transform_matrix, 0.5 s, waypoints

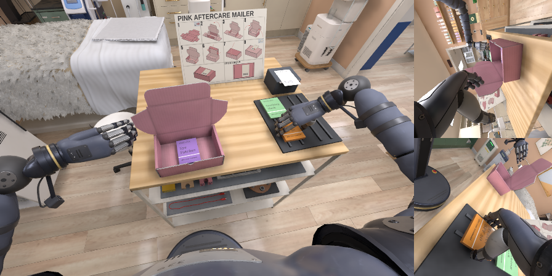R 473 -387 907, 17 1 -98, -8 100 0, 79, tips 16 2 125, 21 98 126, 4 92 125, -12 93 122, -28 92 108. L 445 202 1028, 86 -24 -45, 19 97 -15, 78, tips 15 0 124, 21 -93 125, 4 -93 125, -13 -94 121, -28 -94 107. Base. Head -8 54. Camera 122 -10 1411, 58 -8 -81, -14 -99 0
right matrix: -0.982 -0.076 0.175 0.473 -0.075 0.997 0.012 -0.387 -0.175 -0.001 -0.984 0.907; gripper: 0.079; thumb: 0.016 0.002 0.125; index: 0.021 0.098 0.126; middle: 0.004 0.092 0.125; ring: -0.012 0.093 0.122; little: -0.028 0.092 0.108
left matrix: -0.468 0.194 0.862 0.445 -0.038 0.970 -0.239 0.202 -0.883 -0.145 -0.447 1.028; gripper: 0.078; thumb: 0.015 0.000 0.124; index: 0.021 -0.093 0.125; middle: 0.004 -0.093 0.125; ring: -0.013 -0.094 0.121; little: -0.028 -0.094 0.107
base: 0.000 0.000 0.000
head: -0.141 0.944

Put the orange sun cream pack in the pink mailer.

right matrix: -0.982 -0.076 0.176 0.465 -0.075 0.997 0.012 -0.341 -0.176 -0.001 -0.984 0.978; gripper: 0.062; thumb: 0.014 0.013 0.125; index: 0.021 0.094 0.127; middle: 0.004 0.082 0.124; ring: -0.013 0.089 0.122; little: -0.028 0.091 0.108
left matrix: -0.468 0.194 0.862 0.445 -0.039 0.970 -0.239 0.202 -0.883 -0.145 -0.447 1.028; ring: -0.013 -0.094 0.122; little: -0.028 -0.094 0.108
